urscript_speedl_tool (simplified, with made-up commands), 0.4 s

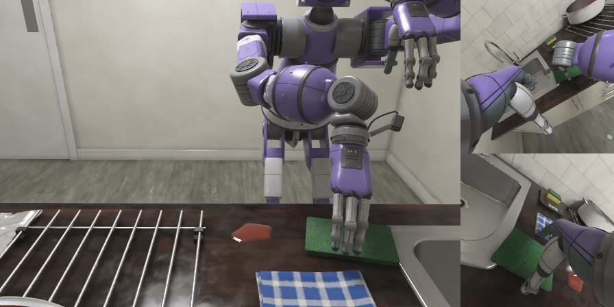R 211 376 516, 0 100 -1, -22 -1 -98, 96, tips 15 -19 119, 21 113 120, 4 114 121, -13 114 117. L 343 161 725, 0 100 0, -1 0 100, 96, tips 15 12 123, 21 -106 124, 4 -106 125, -13 -107 122. Camera 411, 0 42 91, 100 -1 0

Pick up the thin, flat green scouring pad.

right: speedl(in_tool([0.000, -0.001, 0.058, 0.00, 0.00, 0.00]), a=5)
right: rq_move(0)
right: set_thumb([0.000, 0.000, 0.000])
right: set_index([0.000, 0.000, 0.000])
right: set_middle([0.000, 0.000, 0.000])
right: set_ring([0.000, 0.000, 0.000])
left: speedl(in_tool([0.000, 0.000, 0.000, 0.00, 0.00, 0.00]), a=5)
left: rq_move(0)
left: set_thumb([0.000, 0.000, 0.000])
left: set_index([0.000, 0.000, 0.000])
left: set_middle([0.000, 0.000, 0.000])
left: set_ring([0.000, 0.000, 0.000])
